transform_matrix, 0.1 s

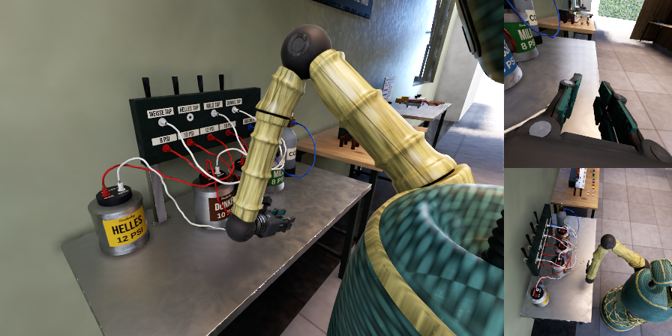R 554 -254 124, 8 -93 -36, -99 -2 -17, 32. Base. Camera 81 315 638, 69 -61 -39, -66 -75 0
matrix: -0.149 -0.986 0.075 0.554 -0.370 -0.015 -0.929 -0.254 0.917 -0.166 -0.363 0.124; gripper: 0.032
base: 0.000 0.000 0.000

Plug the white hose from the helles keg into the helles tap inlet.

matrix: -0.038 -0.999 -0.003 0.571 -0.323 0.015 -0.946 -0.291 0.945 -0.035 -0.324 0.093; gripper: 0.056
